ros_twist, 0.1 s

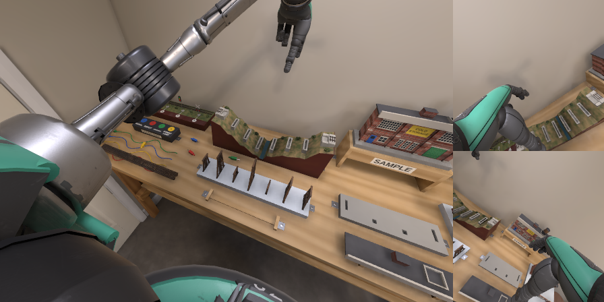R 392 -306 1268, 0 0 -100, 100 0 0, 96, tips 15 -12 123, 21 106 124, 4 106 125, -13 107 122, -28 104 102. L 599 74 1269, 0 0 -100, -100 0 0, 96, tips 15 12 123, 24 -105 124, 6 -106 125, -10 -40 67, -21 -39 59. Base. Head 24 46. Camera 82 33 1437, 62 28 -73, 41 -91 -1

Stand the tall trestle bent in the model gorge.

right_twist: {linear: {x: 0.000, y: 0.000, z: 0.000}, angular: {x: 0.00, y: 0.00, z: 0.00}}
right_gripper: {position: 0.096}
right_thumb: {thumb_x: 0.000, thumb_y: 0.000, thumb_z: 0.000}
right_index: {index_x: 0.000, index_y: 0.000, index_z: 0.000}
right_middle: {middle_x: 0.000, middle_y: 0.000, middle_z: 0.000}
right_ring: {ring_x: 0.000, ring_y: 0.000, ring_z: 0.000}
right_little: {little_x: 0.000, little_y: 0.000, little_z: 0.000}
left_twist: {linear: {x: -0.034, y: 0.027, z: -0.040}, angular: {x: 0.00, y: 0.00, z: -0.35}}
left_gripper: {position: 0.090}
left_thumb: {thumb_x: 0.000, thumb_y: -0.050, thumb_z: 0.000}
left_index: {index_x: 0.000, index_y: 0.050, index_z: 0.000}
left_middle: {middle_x: 0.000, middle_y: 0.050, middle_z: 0.000}
left_ring: {ring_x: 0.000, ring_y: 0.000, ring_z: 0.000}
left_little: {little_x: 0.000, little_y: 0.000, little_z: 0.000}
cmd_vel: {linear: {x: 0.000, y: 0.000}, angular: {z: 0.00}}
head: {pan: 0.00, tilt: 0.00}
